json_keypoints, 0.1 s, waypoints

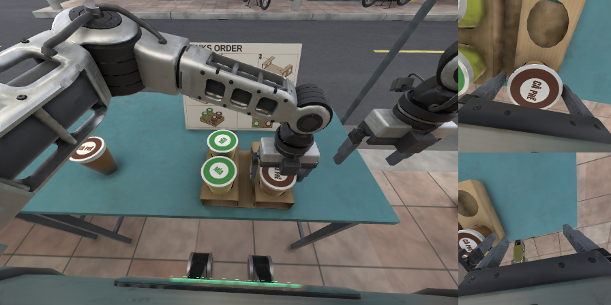R 338 -299 167, 0 -1 -100, 1 -100 1, 110. L 326 -111 96, 0 0 -100, 0 -100 0, 110. Base. Head 2 52. Camera 115 3 460, 62 3 -79, 4 -100 0
{"right": {"points": [337.9, -297.8, 286.7, 338.0, -234.5, 165.7, 338.8, -364.5, 167.6]}, "left": {"points": [326.3, -110.5, 216.0, 325.8, -175.9, 96.3, 326.4, -46.1, 95.8]}, "base": [0.0, 0.0, 0.000], "head": [0.041, 0.908]}

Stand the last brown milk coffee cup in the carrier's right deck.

{"right": {"points": [338.1, -298.1, 286.7, 338.2, -234.8, 165.8, 339.0, -364.8, 167.6]}, "left": {"points": [326.8, -108.5, 251.6, 326.6, -173.0, 131.4, 327.1, -43.1, 131.8]}, "base": [0.2, 0.0, 0.001], "head": [0.039, 0.902]}
